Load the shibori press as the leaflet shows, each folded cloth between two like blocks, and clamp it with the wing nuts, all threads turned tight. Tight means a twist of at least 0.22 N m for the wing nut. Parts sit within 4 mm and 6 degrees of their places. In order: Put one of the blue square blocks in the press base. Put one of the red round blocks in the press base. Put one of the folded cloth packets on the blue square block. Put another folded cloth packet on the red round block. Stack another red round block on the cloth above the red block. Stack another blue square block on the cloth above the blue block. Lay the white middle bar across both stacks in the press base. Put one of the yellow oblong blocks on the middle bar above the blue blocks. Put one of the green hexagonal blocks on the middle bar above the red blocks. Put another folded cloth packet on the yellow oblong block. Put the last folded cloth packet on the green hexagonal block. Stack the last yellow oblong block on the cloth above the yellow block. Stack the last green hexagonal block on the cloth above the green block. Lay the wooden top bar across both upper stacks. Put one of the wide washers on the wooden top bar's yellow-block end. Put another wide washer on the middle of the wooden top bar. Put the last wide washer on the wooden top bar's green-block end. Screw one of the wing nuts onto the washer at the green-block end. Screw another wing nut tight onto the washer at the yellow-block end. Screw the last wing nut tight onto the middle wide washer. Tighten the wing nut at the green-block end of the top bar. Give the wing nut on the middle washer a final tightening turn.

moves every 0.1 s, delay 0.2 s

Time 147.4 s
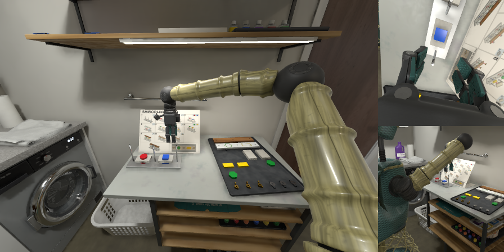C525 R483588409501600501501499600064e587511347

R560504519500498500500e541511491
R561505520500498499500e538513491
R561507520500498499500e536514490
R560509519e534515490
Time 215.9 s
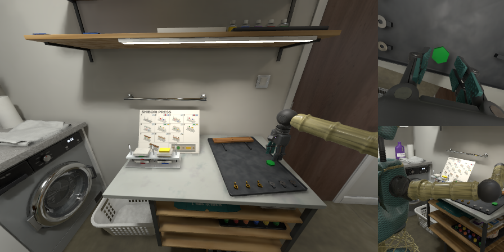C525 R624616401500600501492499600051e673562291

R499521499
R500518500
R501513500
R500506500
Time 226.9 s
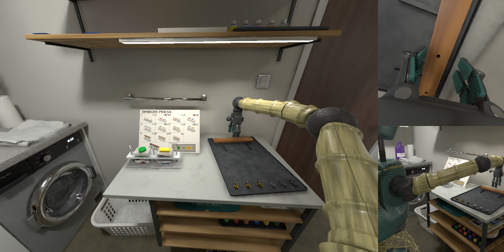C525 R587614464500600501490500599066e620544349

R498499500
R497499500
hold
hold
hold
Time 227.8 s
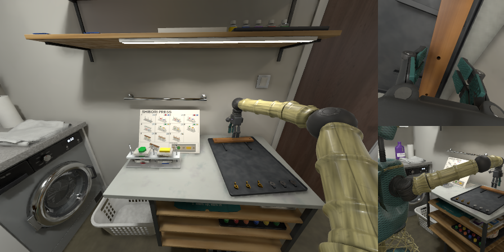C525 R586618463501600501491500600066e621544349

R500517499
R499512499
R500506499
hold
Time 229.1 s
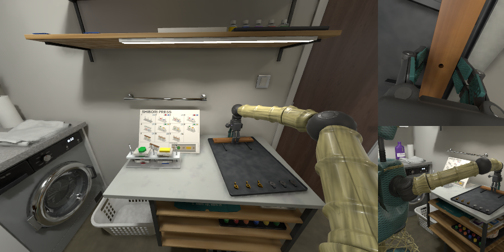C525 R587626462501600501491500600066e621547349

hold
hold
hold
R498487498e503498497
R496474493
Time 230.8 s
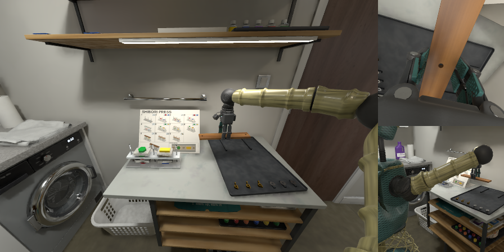C525 R549592417501600502495499600055e631523330

R437491481e465482515
R437494486499501501500e461483517
R435496490499501501500e457486518
R434498493500502500500e452488519
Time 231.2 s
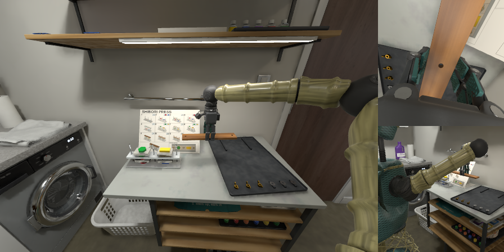C525 R523588409501600501497499600055e617516336

R434500495e450490519
R435499495500501501500e450492518
R435500496500501501500e448494516
R435500497500501501500e446495515
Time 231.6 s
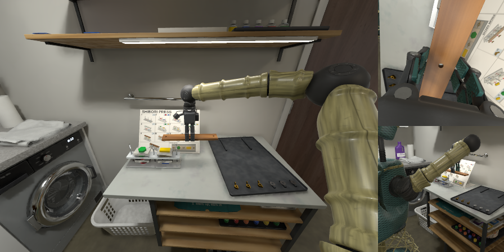C525 R495587406502600500500500600055e595511344

R434500497e445497513
R435500496501501501500e445500512
R439504496e448503510
R445508497500501500500e451506509
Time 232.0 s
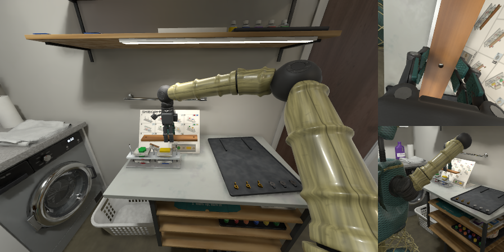C525 R467588405501600500501500600055e571510349

R460513498
R477515499
R492510500
R498503500
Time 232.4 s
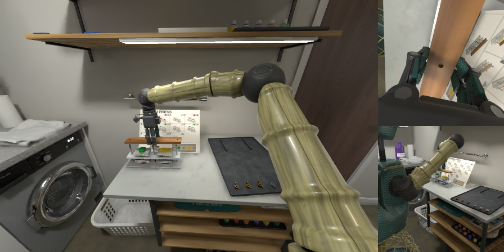C525 R450593404502600500502500600055e555512352

hold
hold
hold
R500502500
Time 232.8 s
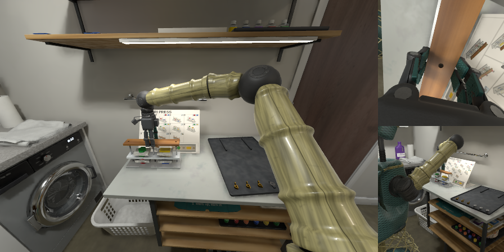C525 R449594404501600500502500600055e555513353

R500504500501500501500
R500505500
R500505500
R500505499
R500506499
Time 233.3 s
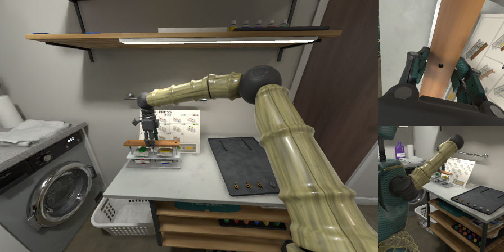C525 R449596404500600501502499600055e555513353

R500505499
R500505500
hold
hold
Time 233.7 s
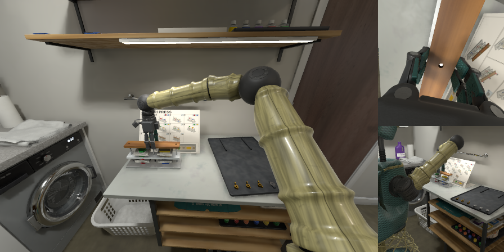C525 R449598404500600501502499600055e555514353

hold
R500506500
R500512500e501508505
R500513500e501508505
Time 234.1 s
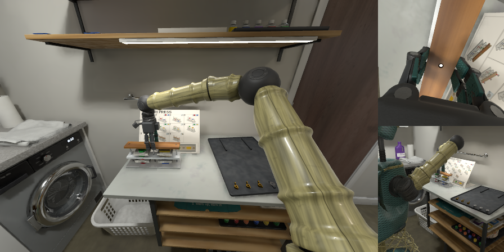C525 R449599404500600501502499600055e555514354

R500509500
R500504499
hold
hold
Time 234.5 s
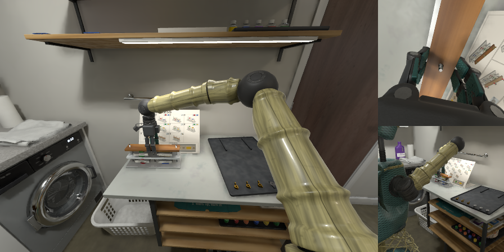C525 R449604404501600501502499600055e555517355

hold
R500501500500500500510
R500501500500500500509
hold
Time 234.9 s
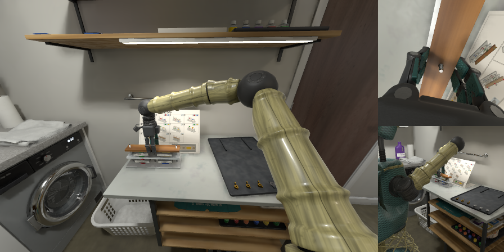C525 R449604404501600501502499600056e555517355

hold
hold
hold
R500488500
R500477500
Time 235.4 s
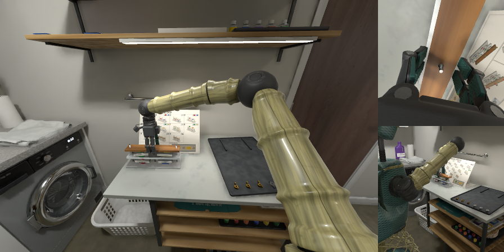C525 R449604404501600501502499600065e555517355

R500472499
R500477499
R500487500
hold
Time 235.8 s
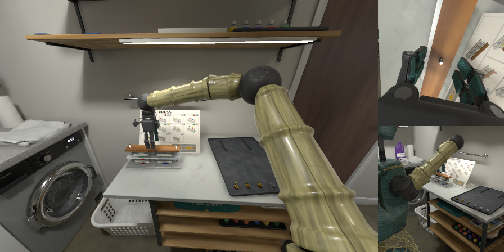C525 R449594404500600501502499600065e555512352

hold
R499500500
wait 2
Re498496497
Re490484489
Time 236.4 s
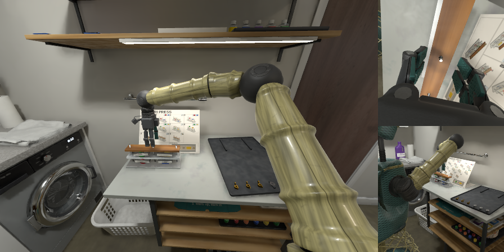C525 R449593404501600501502499600065e555512352

Re482474481
R499499499500500500500e479471477
Re476472476
Re475474476
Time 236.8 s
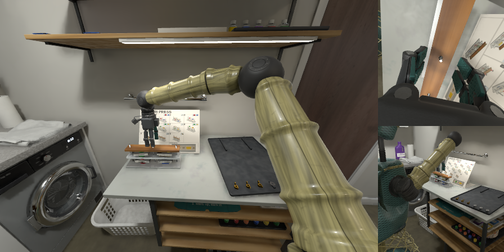C525 R449593404501600501502499600065e549503345

R500500500e474477476
R500500500e473479476
Re472481476
Re471483476
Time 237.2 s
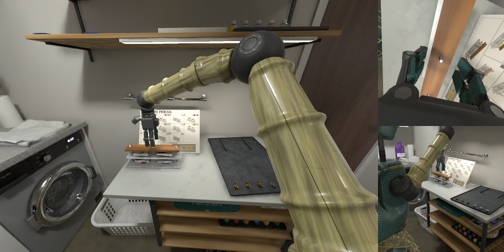C525 R449593404500600501502499600065e538492335

Re469485475
R500500500e469488476
Re471491478
hold
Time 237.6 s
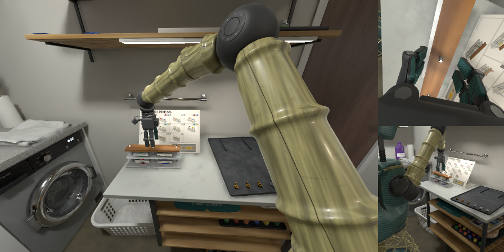C525 R449593404500600501502499600065e525486325

hold
hold
R509491498
R519483494500501500469
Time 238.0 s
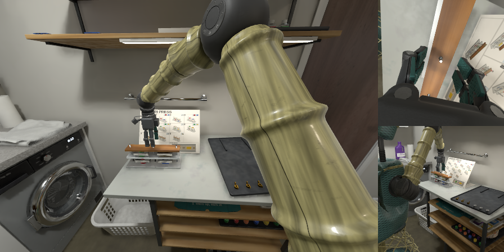C525 R449593404500600501502499600065e521485321

R537484489500503500500
R553492486500505500500e532477480
R561498484500509500500
R563501483500512500500
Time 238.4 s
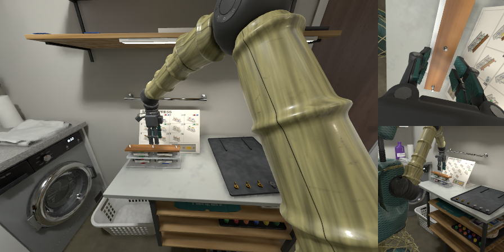C525 R461588401500600501505499600033e532477315

R563504482499515499500
R564505483499518499500
R563506483499520499500
R564507483500521499500
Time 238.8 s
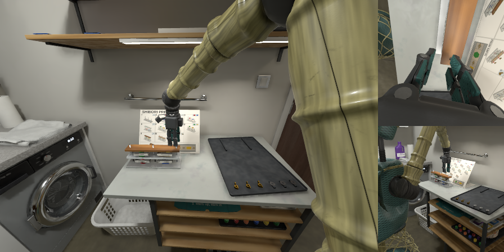C525 R488589394500600501524499597034e546469305

R564508483500521499500
R563509483499521499500
R563510483499521499500
R563511484500521499500
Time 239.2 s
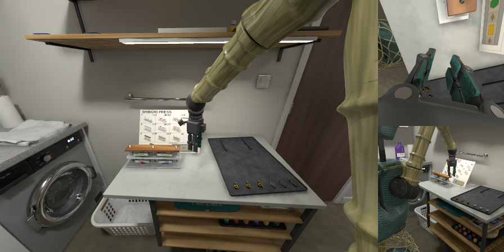C525 R516592386500600501552499585034e556464296

R563511484500521499500
R563511483499521499500
R563512484499521499500
R563513484500521498500
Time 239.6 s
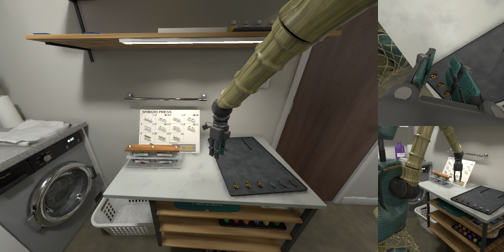C525 R543597379500600500576500565034e564462289

R563512484500520498500
R563512484500519499500
R563512484500517499500
R563513484499514499500
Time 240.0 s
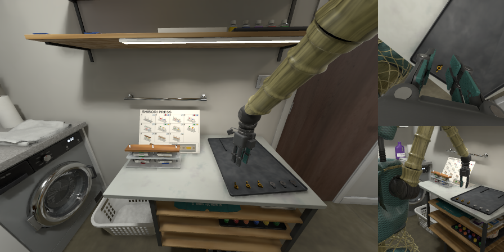C525 R570603372500600500592500539034e572461286

R560515484499510499500
R554517486500507498500
R540519490
R523518495
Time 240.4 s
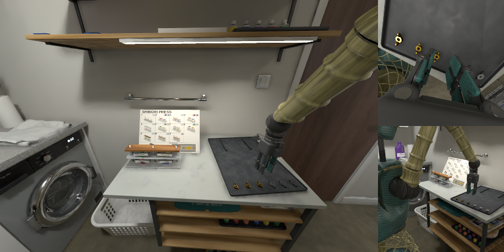C525 R596609365499600499598501521034e583463285

R510511498
R502503500500500499500
hold
hold
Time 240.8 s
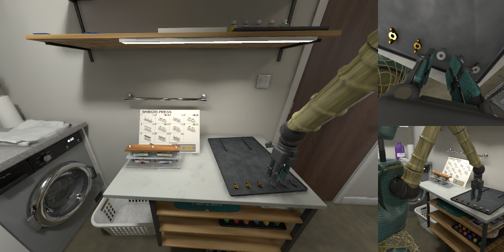C525 R605615362500600499598500519034e586465288

hold
hold
R500500500
hold
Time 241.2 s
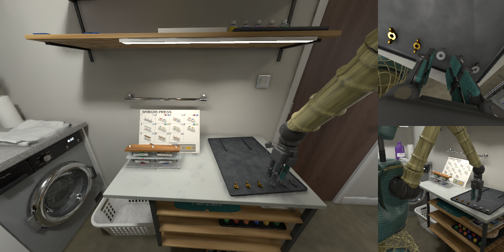C525 R605615363501600499598499519034e586465288

hold
R500510500
R500519500501500500500
R500523500
R500520500
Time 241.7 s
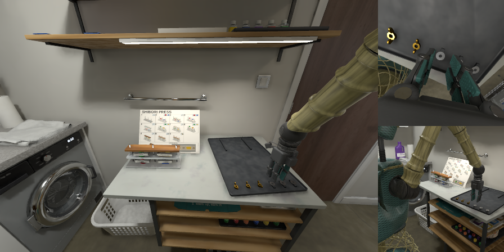C525 R605618363501600499598499519034e587467292

R499515500
R499511500
R499506499
hold
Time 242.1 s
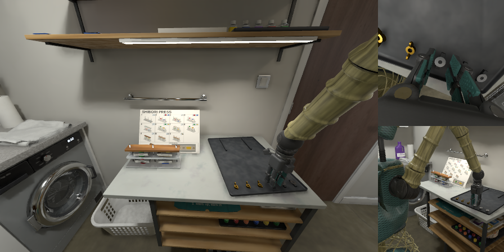C525 R605626363501600500598499519034e589470297

hold
hold
R500500500500501500485
hold
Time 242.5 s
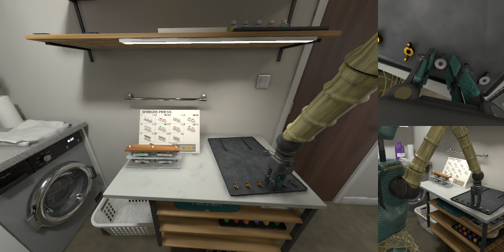C525 R605627363501600500598499519034e589470298

hold
hold
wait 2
R498486501
R493473503
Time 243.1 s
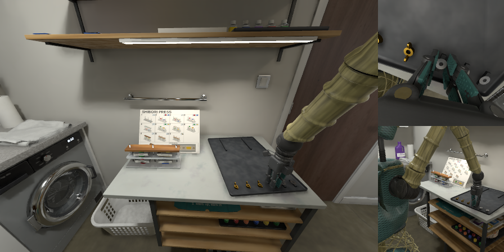C525 R605627363501600500598499519021e588470298

R476466508
R458467514
R446474520
R441481522
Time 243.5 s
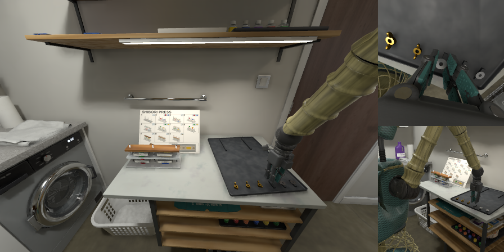C525 R598616365501600500598499518021e580464291

R439485522
R437486522
R436486522
R437486522
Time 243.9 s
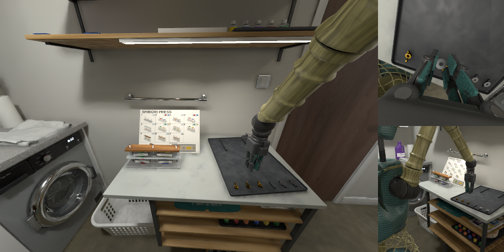C525 R573608375502600500598498518021e562463292

R437486523
R437486523
R437486522
R438487522e466507507
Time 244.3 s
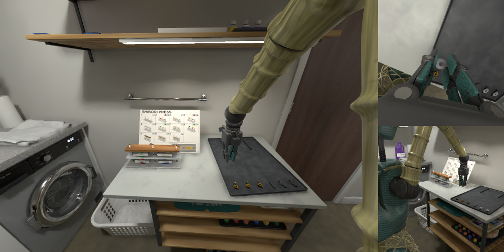C525 R546601384502600500598498518021e546464295

R437486523e465509508
R436486524e466510508
R436486523e468511509
R438487523e469513510
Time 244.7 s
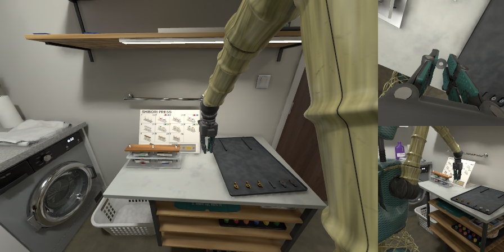C525 R519595393502600500598498518021e530468298

R440489522e469515512
R444494521e479515515
R458503516e494512519
R475510510
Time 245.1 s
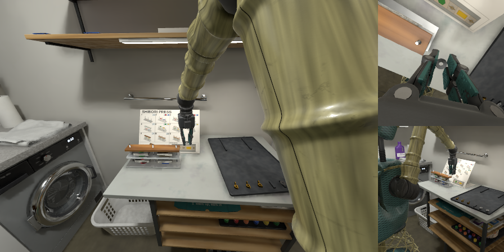C525 R492590403502600500598498518021e517474303

R489507505
R496503501
R500499500501499501500
hold
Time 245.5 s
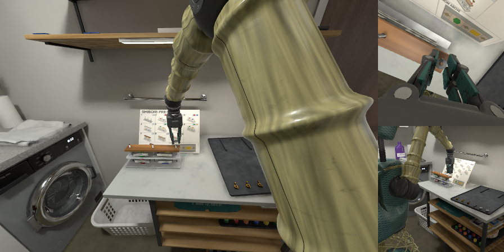C525 R482593407501600500598499518021e516477307

hold
R500503494
R501505489
R502507491
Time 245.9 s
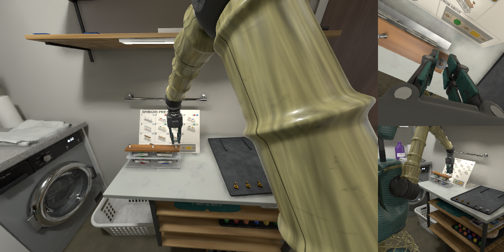C525 R482593406501600501598499519021e516476307

R501509496
R500512499
R500511500
R500511500
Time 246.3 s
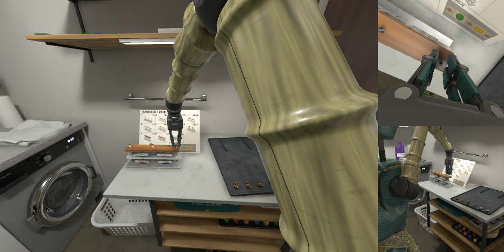C525 R483596403501600501598499519021e516476306

R500511500
R500507501
hold
hold
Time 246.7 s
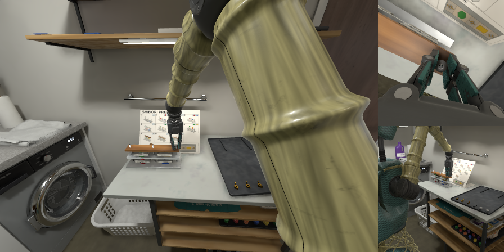C525 R483600403501600501598499519021e516477308

R499501501500501500512
hold
R499501500500500500500
hold
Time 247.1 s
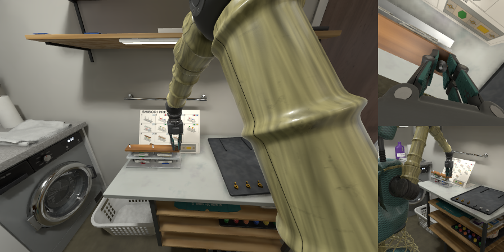C525 R483600404500600501598499519020e515477308

hold
hold
hold
hold
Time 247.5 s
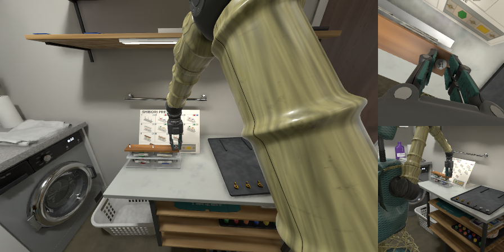C525 R483600403500600501598500519032e516477308

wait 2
R501488500
R504475499
R519471495
R536478489
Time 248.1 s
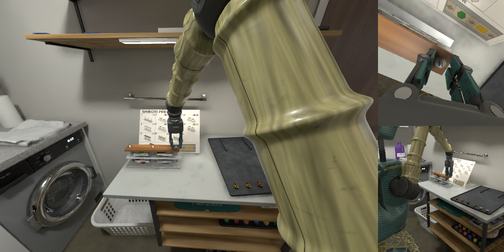C525 R484595403500600501598499519032e517475306

R551491485
R560502482
R563508481
R564510482
